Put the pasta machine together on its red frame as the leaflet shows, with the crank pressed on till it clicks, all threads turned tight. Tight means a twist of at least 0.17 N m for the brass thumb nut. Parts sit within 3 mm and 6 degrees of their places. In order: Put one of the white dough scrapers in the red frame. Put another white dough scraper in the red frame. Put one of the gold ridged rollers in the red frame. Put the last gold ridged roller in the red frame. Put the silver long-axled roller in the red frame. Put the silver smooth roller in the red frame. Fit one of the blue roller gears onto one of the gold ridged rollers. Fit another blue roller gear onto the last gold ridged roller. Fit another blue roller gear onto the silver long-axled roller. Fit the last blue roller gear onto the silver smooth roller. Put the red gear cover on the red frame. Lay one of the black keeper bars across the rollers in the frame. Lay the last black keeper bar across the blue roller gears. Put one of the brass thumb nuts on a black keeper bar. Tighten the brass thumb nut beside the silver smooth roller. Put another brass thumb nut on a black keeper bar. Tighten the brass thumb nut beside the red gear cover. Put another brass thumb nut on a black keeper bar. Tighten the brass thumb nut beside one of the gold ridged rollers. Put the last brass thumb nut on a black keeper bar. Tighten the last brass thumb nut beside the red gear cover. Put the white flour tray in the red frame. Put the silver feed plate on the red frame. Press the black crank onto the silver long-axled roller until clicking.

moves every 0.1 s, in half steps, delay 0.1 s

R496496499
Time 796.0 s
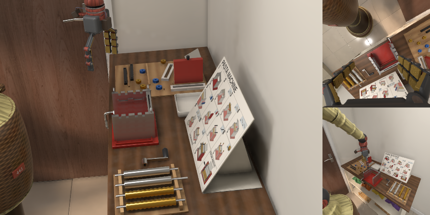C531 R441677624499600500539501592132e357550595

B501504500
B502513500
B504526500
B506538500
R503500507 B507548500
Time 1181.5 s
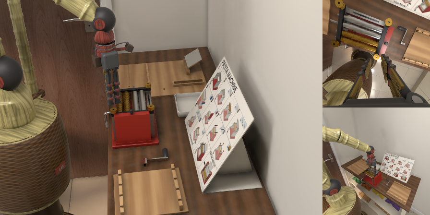C531 R449703609499600498545499411033e358581624

hold
hold
hold
B499501500
B492505500
B481511500
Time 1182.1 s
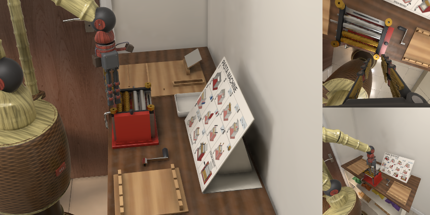C531 R449703609499600498545499411033e358582624

B470518500
B461523499
B455527499
B453528500
B454528500
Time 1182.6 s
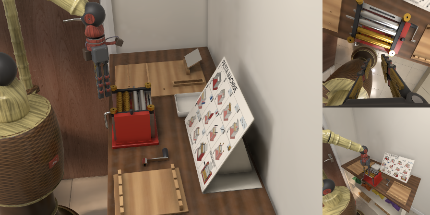C531 R437703624499600498544499410033e346582639

B459525500
B467520499
B477513500
B489507500
hold
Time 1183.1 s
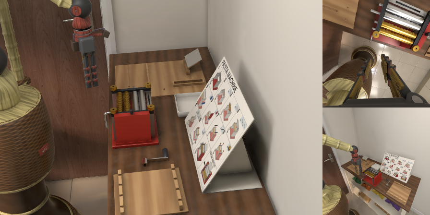C531 R425703643499600498544498410033e335582657

hold
hold
hold
hold
hold
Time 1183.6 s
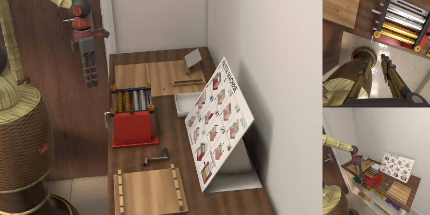C531 R425703643499600498544499410033e334582658

hold
hold
R514486503500490500500
R535474510500478500500
R564478518500470500500
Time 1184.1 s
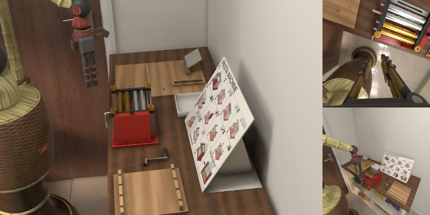C531 R426702643499600498547499412033e335582658

R585494523500466500500
R599506526502464500500
R603510527502464498500
R603510527500464498500
R601510527501464496500
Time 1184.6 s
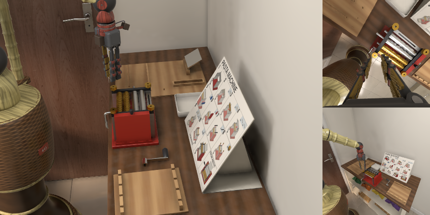C531 R448701649499600498571500429033e354585657

R603510527501464496500
R603512527502464498500
R603512527502464498500
R603512525501464496500
R601514527501464496500
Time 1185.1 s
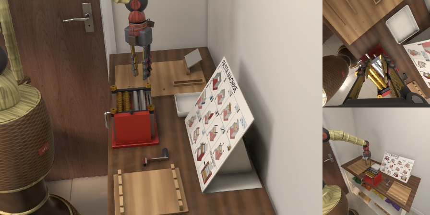C531 R475705657499600499589501455033e379593658

R599516526501464496500
R593526525500462498500
R583538521500462498500
R558560515502462498500
R533576507503464497500
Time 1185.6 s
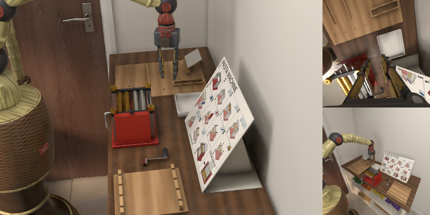C531 R500712664499600499599501487033e401606661

R510576500501472496500
R500562498501482496500
R496540499
R496522499
hold
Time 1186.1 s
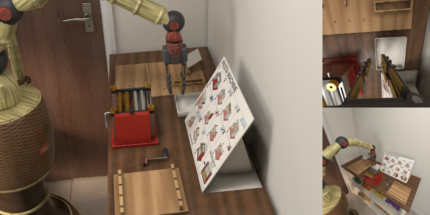C531 R505730665500600500600500508033e408615661

hold
hold
hold
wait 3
R498516502
R497538503500498502500
